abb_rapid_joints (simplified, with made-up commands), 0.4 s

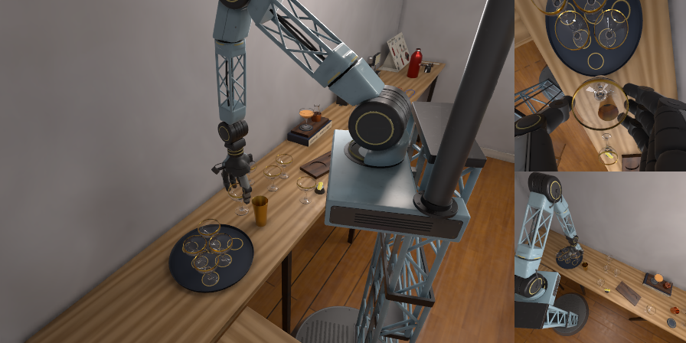R joints 16 47 -2 127 15 6 16, 518 -143 261, -1 0 -100, 67 -74 -1, 88, tips 0 -57 176, 30 47 178, 0 54 178, -30 45 178. Torso joints 924. Camera 172 817 1072, 22 -79 -58, -97 -24 -5
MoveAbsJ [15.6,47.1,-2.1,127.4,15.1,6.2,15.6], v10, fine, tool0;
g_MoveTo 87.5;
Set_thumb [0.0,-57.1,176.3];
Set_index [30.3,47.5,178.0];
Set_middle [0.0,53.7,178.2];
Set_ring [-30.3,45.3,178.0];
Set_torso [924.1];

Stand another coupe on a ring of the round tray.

MoveAbsJ [11.9,57.2,0.1,122.2,21.0,0.9,21.9], v300, fine, tool0;
g_MoveTo 73.0;
Set_thumb [0.0,-47.0,176.3];
Set_index [30.3,43.8,177.7];
Set_middle [0.0,43.6,178.0];
Set_ring [-30.3,43.2,177.9];
